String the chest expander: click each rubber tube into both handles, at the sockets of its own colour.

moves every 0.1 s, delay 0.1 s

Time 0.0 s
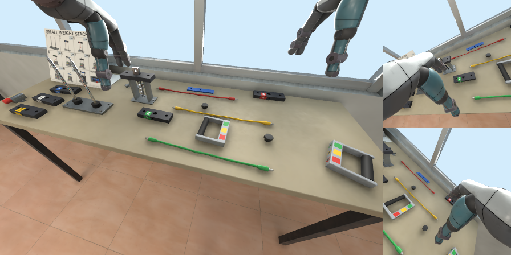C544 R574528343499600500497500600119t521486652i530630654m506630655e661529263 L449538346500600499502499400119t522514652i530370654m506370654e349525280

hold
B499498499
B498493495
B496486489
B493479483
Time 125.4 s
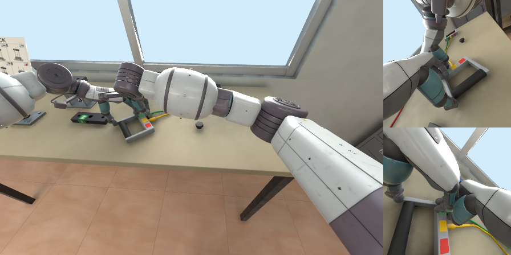C544 R447602379504600502480499598003t506551649i529570655m514577657e562567328 L428599370517598507410518461077t524497653i530398654m506401653e338545262

R505500503499485501500 L494508499i499491500m499486501
Lm499489502
L499506500m498492502
Li500501500
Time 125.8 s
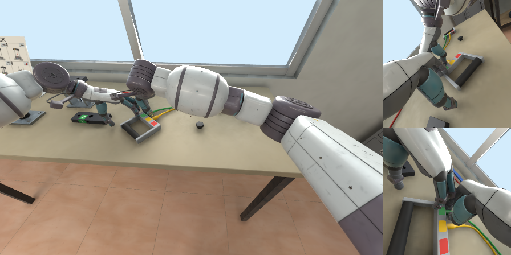C544 R449602380503600502462499592003t506551649i530570655m515577657e569566327 L426600369514599506409515461091t522498653i530385654m507388653e338544261

Li500502500m498493502
L501508501t500498500i500503500m498499502
L504511502t500494500i500506500m499505501
L507515504i500506500m499505501e504499509
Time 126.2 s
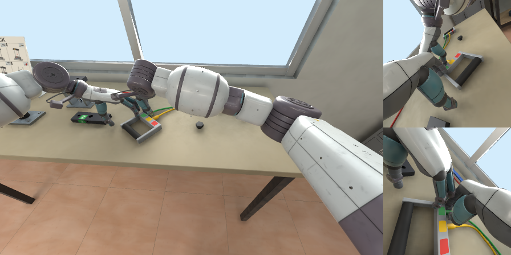C544 R449602380503600502461499592002t506551649i530570655m515577657e569566327 L426600369513599507409515461089t522497653i530387654m506387654e338544261

L508520504t500498500i500502500m499501501
L507522504t500487500i500508500m499504502
L505522503t500499500i500498500m499498503
Lm499496505
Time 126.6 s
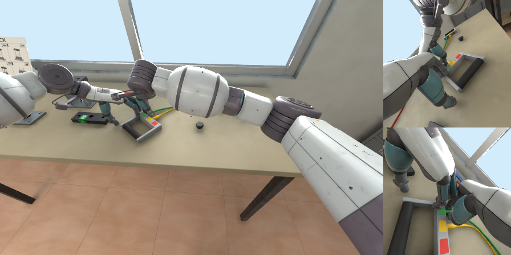C544 R449602380503600502462499592002t506551649i530570655m515578657e569567328 L429600370515599508409517461075t522491653i530396654m506396651e338544263

Li500492501
Lt500502500i500491500m499492506
Li500490500m499491507
Li500488500m499490507
R499500500 Li500488500m498489507
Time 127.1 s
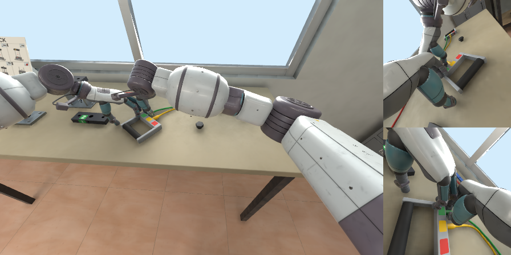C544 R449602380503600502462499592002t506551649i530570655m515578657e569567328 L429600371516598509410518461073t522491653i530399655m506398651e338545263

R501502501499499502500 Li499487500m498487507
R503503502498500502500 Li499487499m498487506
R499502500499504501500 L503523503i499487499m498486506
R492501497499508500500
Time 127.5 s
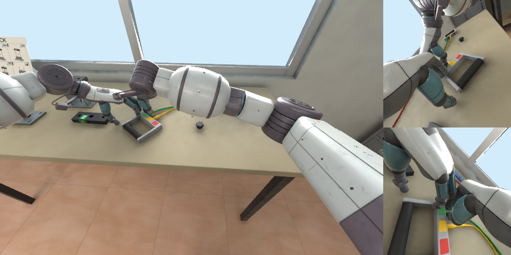C544 R450602381502600502462499593002t506551649i530570655m515577657e570567328 L429600371516598510410518461076t522491653i530394655m506395654e338545263

R487500494499509499500 L504523503m498488505
R484500492499508499500 Lm497487505
R485500492500504500500 L505524503m497485505
L504524503i499486498
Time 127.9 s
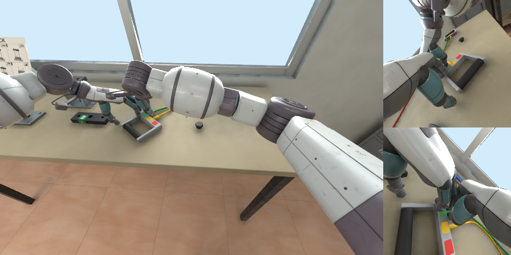C544 R449602380504600502474499597001t504552649i529568654m515578657e565567328 L429600371516598510410519462075t522491653i530395655m506397654e338545263

Lm498482504
Li500484498m498480504
Li500483498m498479504
R487500494498498501500 Lt500498500i500502501m499489504
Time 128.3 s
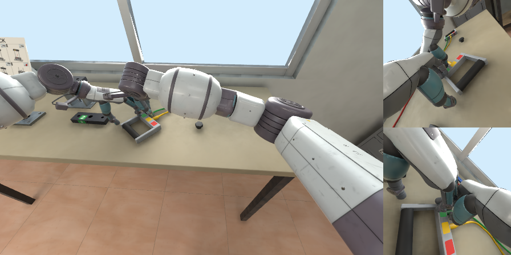C544 R448602380504600502478499598000t503552648i529568654m515578657e564567328 L429600371516598510410518461078t522491653i529386654m506400653e338545263

R484500493499501501500 L503524502t500496500i500509501m499494502
R481499491499504500500e482496502 L504524503i500511502m499495502
R481500491499506500500e481496502
R480499491499505500500 L504523502i500506500m499490504
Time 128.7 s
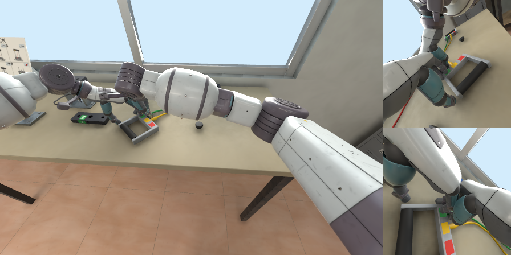C544 R447602379504600502483499599000t503552648i529568654m515578657e561567328 L429600371516598509410519461070t522488653i530388654m507407651e338545263

R481499491499504499500 Li500505500
R481500492499502499500 Li500505500
R482500492 Li499505500m499486504
Li499505500m499482505
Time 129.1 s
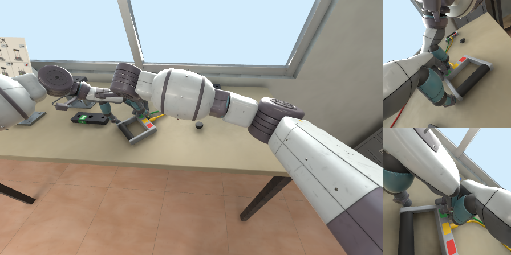C544 R445602378501600501491499600000t503553648i529568654m515578657e559568328 L429600371520598509410522461065t522487653i531393655m507411650e338546263

Li499505500m499479506
Li499506500m498476506
R484500493 L507522501m498473506
R486500494500495497500 L505521500t500504500i499503500m498466505
R489500495500490497500 L502519499t500507500i499499500m498459504
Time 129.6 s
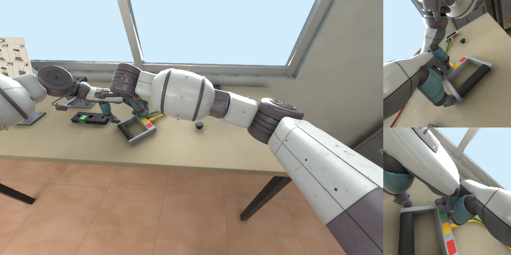C544 R445602378501600501491499600000t503553648i529568654m515578657e559568328 L429600371520598509411522461064t522487653i530394654m506411650e338546263

R491500497499488497500 L500517499t500510500i498496501m498453503
R494500499499487498500 L499515499i498497501m498451502
R496500500499487499500 L499514499t500504500m498451500
R498500500499487500500 L499512499m498452499
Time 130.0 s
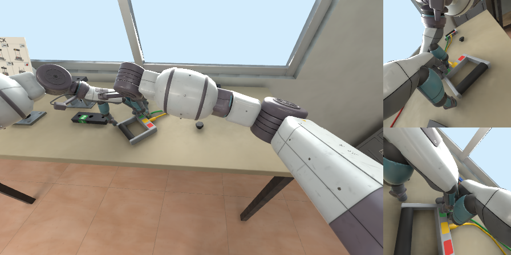C544 R446602378503600501479499598000t503552649i529568654m515577657e562567328 L427600370516598508410518460082t521496653i529386655m506401651e338545262

R499500500499486501500 L500511500i500503500m497454498
R501500501500487501500e514497499 L499509500i501503500m498475497
R501500500500491500500 L499507500i501507501m497485497
R499500499500495500500 Li501510501m497491498
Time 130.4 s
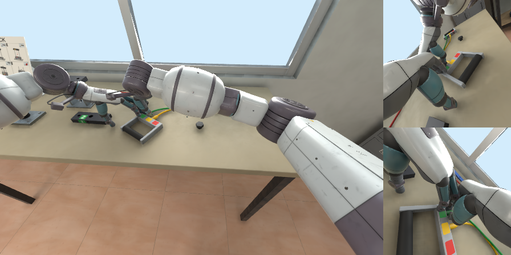C544 R447602379503600501464500593000t503552649i529567654m515577657e567567327 L426600369515599507409516461102t521497653i528380654m506370654e337544261

Li501512501m497495499
Li501514501m497499499
Li501514501m497501500
Li501514501m498504500
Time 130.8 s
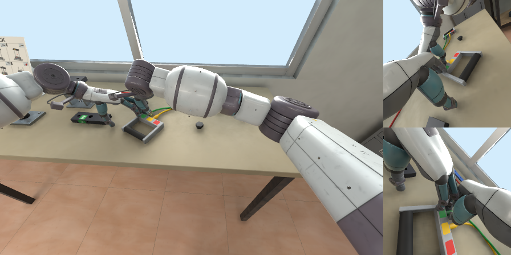C544 R447602379503600501462500592000t504552649i529567654m515577657e568566327 L426600368514599507409516461101t521497653i529381654m506371654e338544261

Li501514502m498505501
Li501514502m498507501
Rt519536483i499473486m492475488 Lt500499500i501511501m499499500
Rt508515496i500490496m496491497 L496502500t500496500i501509500m500504500
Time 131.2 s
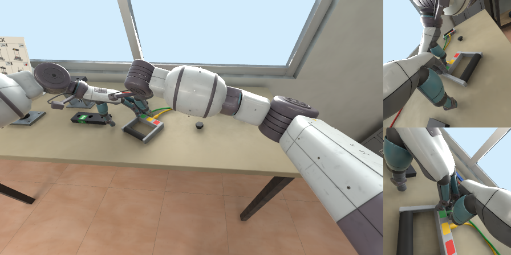C544 R447602379503600502461500592000t503552649i529567654m515577657e568566327 L427600369514599507409516461096t521497653i529385654m506376654e338544261

Rt500499500i500501500m501500500 L495494499t500492500i500511500m500507500
Rm502500500 L495487498t500490500i500512500m500511500
R499499500t501500500i500501500m502501500 L498481496t500489500i500510500m500512500
R499493499t501500500i500501500 L499479493t500490500i500511500m500512500
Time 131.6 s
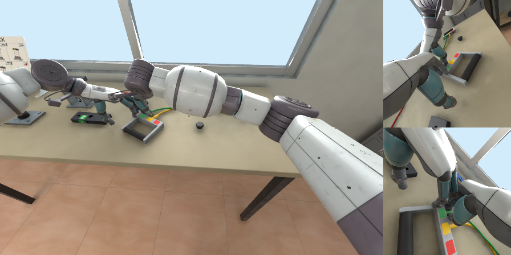C544 R447602378503600502461500592004t502549649i530569654m515578657e568566327 L425597368512599505409514461080t521491653i530396654m506383654e338543261

R500486500t506497501i500503500m499502499 L500480490499498501500t500491500i500505500m500511500
R502476500t510491502i500507500m497504498 L501483489499496501500t500493500i500505500m500511500e495489490
R506469500t512487503i500510500m495506498 L503488489499494501500t500499500i500502500m500511500
R520468501500497500500t511489503i500510501m494505499e519483501 L503492490499493501500t500498500m500505500
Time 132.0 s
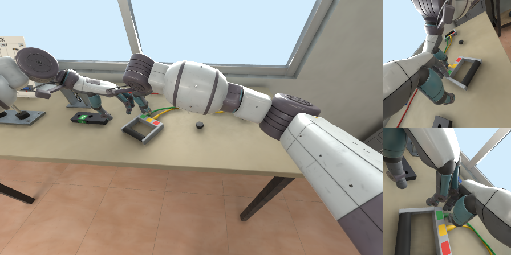C544 R447598378503600502460500592007t505548649i530570654m515580657e568564328 L425590365511599505410512459060t522481653i530405654m506396654e336540258

R536473503500493501500t508493502m496502499e537486497 L504494491499491501500m500505500
R550485505500489501500t505497501m496499499e552495490 L505495489498488501500t500497500i500503500m500501500
R555497505500486501500t503499501i500501500m497497499e558504484 L508497485498485502500t501484497i500511498m500505499
R557503505500484502500m498497500e559506480 L508498484498484502500t500499500i500499500m500502500
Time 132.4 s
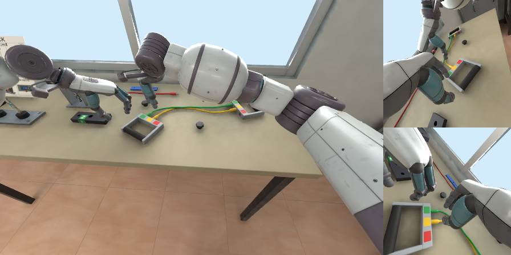C544 R460586379502600503452499588027t519535653i530581655m508585655e581559326 L426586360508600504416509446051t522478653i530407654m506405654e334537253

R556505505499483502500t502500500m499497500e558506477 L508499483498484502500i500497500
R557504505499484502500t501500500e554504475 L507500484497484503500t499508501
R557504505500484502500e550503474 L508501484497484503500
R557505505500484501500 L508501484497484502500
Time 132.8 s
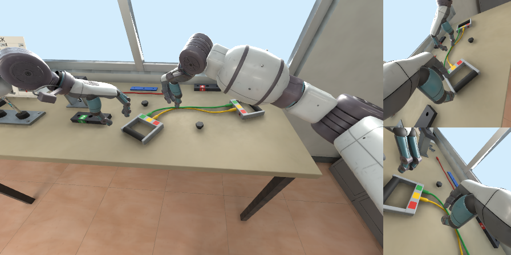C544 R483587381499600503433497574026t521535653i530581655m506581655e605561317 L429586353504600503431504428048t521476653i530408654m506407654e333535249

R557505505500484501500 L508500485498485502500
R556505505499484501500 L505500491499490501500
R557505506499484502500
R557505506500484502500e530499476
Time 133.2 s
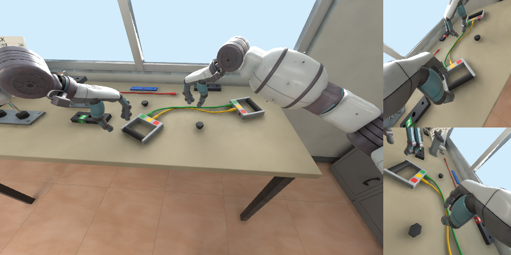C544 R506588382496600503418495557026t521535653i530581655m506581655e622562306 L432586348500600501447501415050t521477653i530407654m506407654e332534248

R556505506500484501500
R556503505500484501500
R556504505499484501500
R557505505499484501500 L500500500
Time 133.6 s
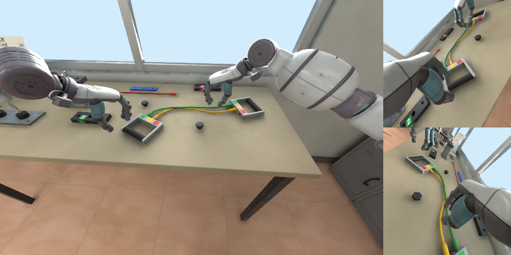C544 R529590384493600503407492536026t521535653i530581655m506581655e633562296 L432586348501600501448501415050t521477653i530407654m506407654e332534248

R556505506499483501500e510499490
R556506505499483501500e507498493
R555504505500484500500e504497497
R553504505500485500500e502497499
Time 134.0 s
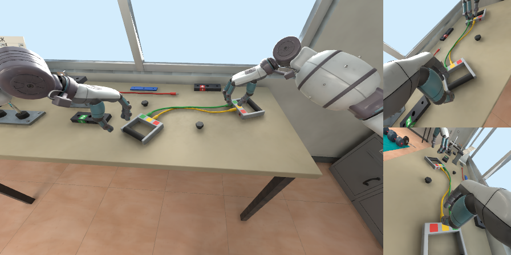C544 R553591386489599501401489513026t521535653i530581655m506581655e638563291 L432586347501600501447501415050t521477653i530407654m506407654e332534248

R549504505499486500500e499497502
R543504504499487500500e497496504
R537503503499489500500
R530502503500491499500
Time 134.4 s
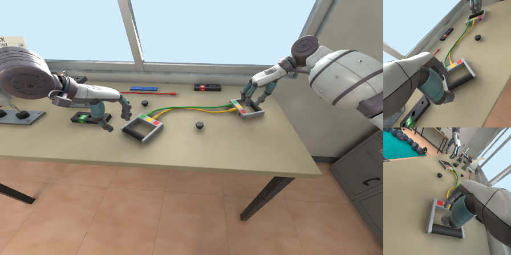C544 R573593388487599500401487492026t521535653i530581655m506581655e639562291 L432586347500600500447501415050t521477653i530407654m506407654e332534248

R523503502500493499500
R513502501
R504502501499499499500
hold
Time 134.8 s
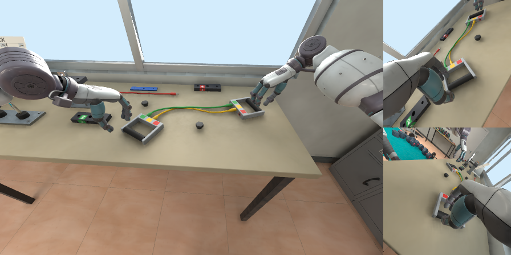C544 R583594388487599499402487482026t521535653i530581655m506581655e638561292 L432586348500600500447501415050t521477653i530407654m506407654e332534248

R499500500
hold
hold
hold
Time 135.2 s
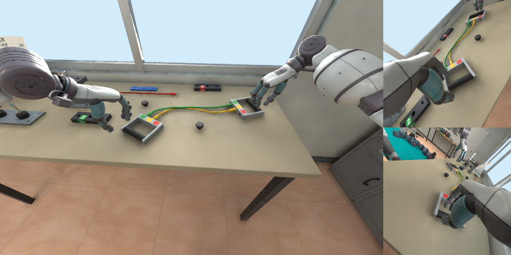C544 R583594389488599498402487482026t521535653i530581655m506581655e637561292 L432586348500600500447501415050t521477653i530407654m506407654e332534248

R500500500
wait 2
R497497509500498497500t500497500i500503500m500503500 L508506500t500496500i500502500m500503500
R493497518501495495500t500494500i500506500m500506500 L517513501500501501500t500494500i500504500m500504500
R490504522502494493500 L522520502m500504500
R492515519502494492500 L521523502500501500500i500504500m500504500
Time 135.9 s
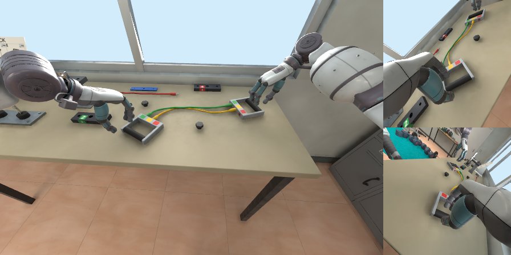C544 R582593392491600499403491479031t521532653i530584655m506584655e633560297 L435588348500600500447500415045t521474653i530409654m506409654e333535251

R496521511501495494500 L515524501t501489498i500506499m500503499
R498522503501496496500e495502503 L508524500500501500500t500501500i500500501m500501500
R500520499 L503521500t500496499i500502500m500501500e501504503
R500516500 L501517500t499505501i500499501m500500501
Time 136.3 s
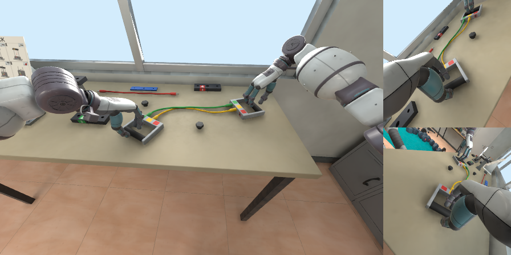C544 R580600397499600500404499472037t521529653i530587655m506587655e627560302 L441598348500600500446500416032t522466652i530414654m506413654e335539256

R500509500 L500509500
R501508500 Lt500503501i500499500
L500501501
Rt501500500
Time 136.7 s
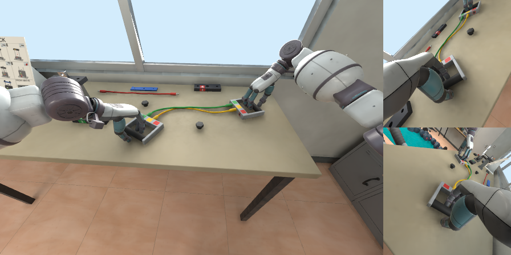C544 R580603397500600500404500471038t521528653i530586654m506587655e627560303 L442603348500600500446500416038t521471653i530413655m506413655e336539257

Ri500501500
Rt501500500
hold
L501500502
hold
Ri500501501
hold
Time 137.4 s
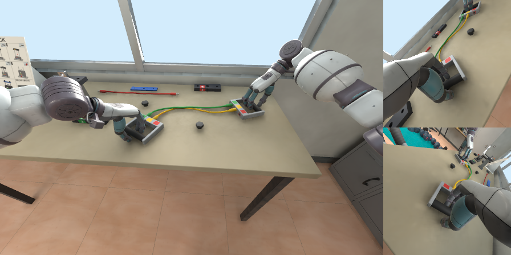C544 R580603397500600500404500471038t521529653i530587655m506587655e627560303 L442603348500600500446500416038t521471653i530413654m506413655e336539257

hold
Rt501504500i500498500m500496500 Lt500496500i500503500m500504500
Rt500505500i500495500m500495500 Lt500494500i500504500m500505500
Rm500495500 Li500504500m500505500
Rt500506500i500494500m500500499 Lt500495500i500504500m500505500
Rt500505500i500494500m500502500 Lt500496500i500504500m500500499
